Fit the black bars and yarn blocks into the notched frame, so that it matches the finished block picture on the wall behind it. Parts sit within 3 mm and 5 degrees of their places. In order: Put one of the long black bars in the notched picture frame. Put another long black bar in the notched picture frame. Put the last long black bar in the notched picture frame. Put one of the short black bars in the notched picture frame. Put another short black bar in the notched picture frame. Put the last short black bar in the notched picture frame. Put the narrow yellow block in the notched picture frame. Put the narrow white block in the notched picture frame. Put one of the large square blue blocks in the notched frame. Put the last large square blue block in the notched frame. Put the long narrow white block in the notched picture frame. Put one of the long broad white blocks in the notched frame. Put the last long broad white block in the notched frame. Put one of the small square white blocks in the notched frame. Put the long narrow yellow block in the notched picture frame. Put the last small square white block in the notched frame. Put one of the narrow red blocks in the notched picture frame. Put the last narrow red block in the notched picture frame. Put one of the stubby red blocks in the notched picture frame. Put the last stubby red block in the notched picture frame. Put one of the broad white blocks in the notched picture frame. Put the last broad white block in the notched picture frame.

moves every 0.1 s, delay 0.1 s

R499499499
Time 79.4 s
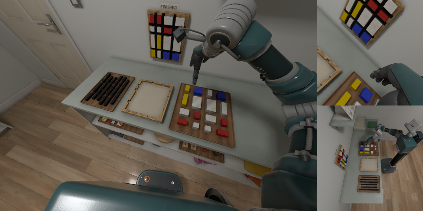C554 R539569342500600500513500599096t515488623i521606624m504606625r487607622l472604602e604557285

hold
Ri501500500r500489501l500498501
R499500499i502500500m501500500r500458494l502476507
Ri502500500m502500500r502437467l506446496
Rm502500500r503451448l507440468
Rl505463455
Rl501490466
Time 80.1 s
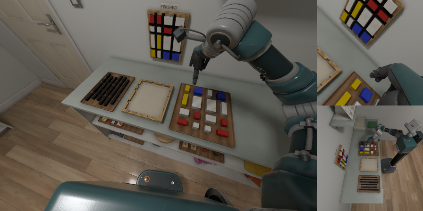C554 R539569342500600500513500599096t515488623i523605624m506606625r489542589l477548596e604557285

Rl500500486
Ri500498501r500501495l500501494
R498499499t500506501i500491501m500494500
R498498499t500511501i500486501m500488500r500500497e502494498
Rt500512501i501488500m500488500
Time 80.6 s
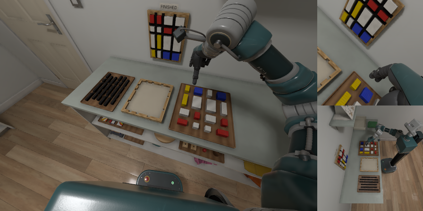C554 R539569342500600500513500599096t515489623i523602625m506605625r490541567l478539560e604557285

R499498499t500513500i501490500m500488500
Rt500512500i500489500m500488500
Rt500513500i500489500m500488500
Rt500512500i500489500m500488500
Rt500511500i500488500m500488500
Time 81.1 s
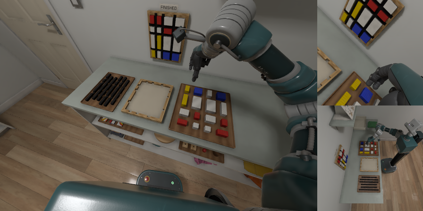C554 R539570342500600500513500599058t515510624i524581626m506584625r490540566l479539560e605556285

Rt500510500i500487500m500488500
R498499498t500509500i500494500m500488500
Rt500510500i500494500m500495500
Rt500503500m500495500
R498499499t500504500
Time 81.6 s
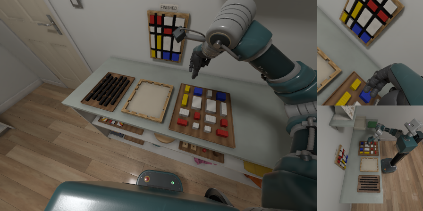C554 R539570342500600500513500599026t515526625i524567626m506567625r490540566l479539560e604556285

Rt500503499i500497499m500497499
Rt500502500i500499500m500499500 B500501500
Rt500501500 B499506500
Ri500501500 B499515500
B498526500
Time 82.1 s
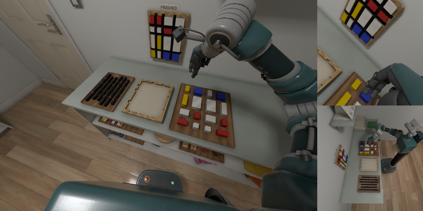C554 R539569342500600500513500599019t515529624i524563626m506564625r490540566l479539560e604556285

B497537499
B496546499
B495554499
B495560499
B494564499
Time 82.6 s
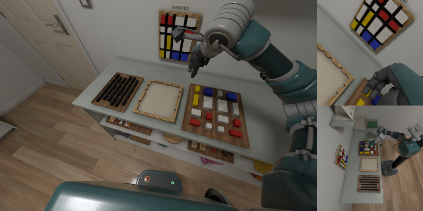C554 R538569342500600500513500599019t515529624i524564625m506564626r490540566l479539560e603556286

B494566499
B494568499
B495568499
B495566499
B495562499
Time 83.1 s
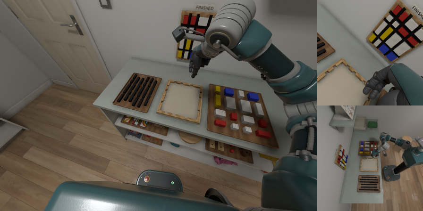C554 R539569342500600500513500599019t515529624i524564625m506564626r490540566l479539560e601556285

B495557499
B495551500
B496543500
B497534500
B498524499
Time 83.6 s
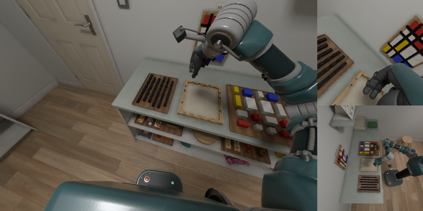C554 R539569342500600500513500599019t515529624i524564625m506564626r490540566l479539560e605556285

B499514499
hold
hold
hold
hold
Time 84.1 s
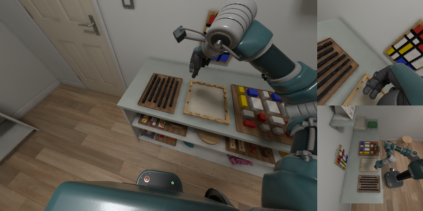C554 R539569342500600500513500599019t515529624i524564625m506564626r490540566l479539560e605556285

hold
hold
hold
hold
hold
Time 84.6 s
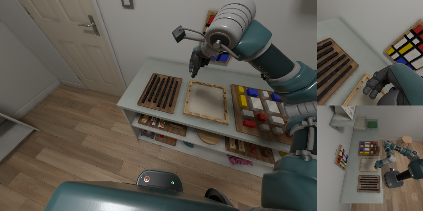C554 R539569342500600500513500599019t515529624i524564625m506564626r490540566l479539560e604556285

R498500499
R497501498499499501500
R495504497498499501500
R493506497496498502500e500500500
R490508496494497503500e502500499
R489509494493496505500e502500498
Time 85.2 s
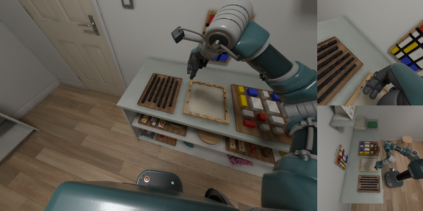C554 R536572340497600494510506599019t515529624i524564625m506564626r490540566l479539560e604555285

R486512492492496506500e501503499
R485514491490496507500e501502499
R482514490489496508500e500502500
R481513488488495510500e502502498
R479514485486495511500e501502499
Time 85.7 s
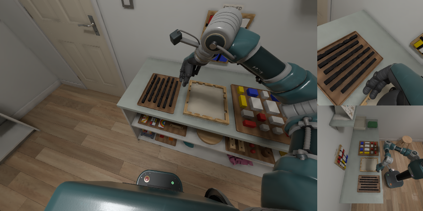C554 R527579335484596475500525597019t515529624i524564625m506564626r490540566l479539560e604557285

R478513484485496512500e500503500
R476511484483497514500e500502500
R475508483482498516500e501502499
R475505483481499517500e501501499
R475502484480501518500e501503499
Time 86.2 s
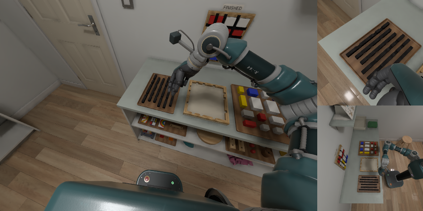C554 R516584326465579449486549586019t515529624i524564625m506564626r490540566l479539560e604557286

R474498486479503519500e501504499
R474494489478505520500e498504501
R475490493477507520500e498503501
R476486498476510521500e501503499
R478483504474512521500e500504500
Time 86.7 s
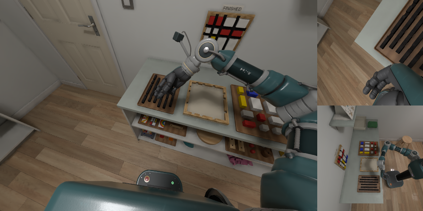C554 R501580320438535430470572563019t515529624i524564625m506564626r490540566l479539560e603559286

R481478512473515521500e500503500
R483476518471517520500e499504500
R486475525469519520500e498505501
R490474531467520520500e498505501
R494476537464520519500e498503502
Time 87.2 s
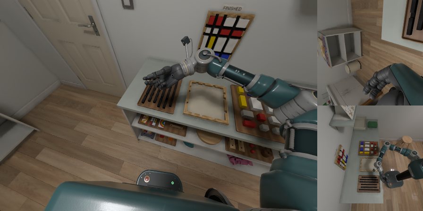C554 R492565331417473451454583532019t515529624i524564625m506564626r490540566l479539560e603560286

R499478542461520518500e498503502
R503482546459520518500e498505501
R507488548457519518500e498504501
R511495549455518518500e497502503
R514503549454517519500e497505502
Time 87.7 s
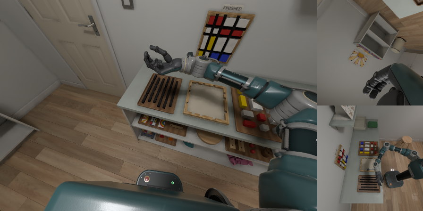C554 R495554361431433527429569489019t515529624i524564625m506564626r490540566l479539560e601561288

R516512547453516519500e497505502
R517521543452515519500e497504502
R518529538452514519500e497505502
R518535533453514519500e497504502
R517541527453513519500e497504502
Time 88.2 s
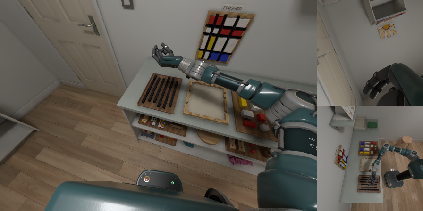C554 R505566384463463585407524471019t515529624i524564625m506564626r490540566l479539560e600563289

R515545519454512519500e498502501
R512547511454511519500e497503502
R509547504455511519500e497501503
R505546498456511519500e497500503
R502544492458510518500e496501504
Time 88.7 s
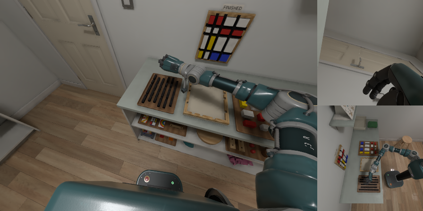C554 R513593392484535592404472494019t515529624i524564625m506564626r490540566l479539560e598564290

R500541487459509517500e496501503
R498538483460509516500e496502503
R495532480461508514500e495502504
R494526479462506510500e494502504
R495519480466503505500e493499505
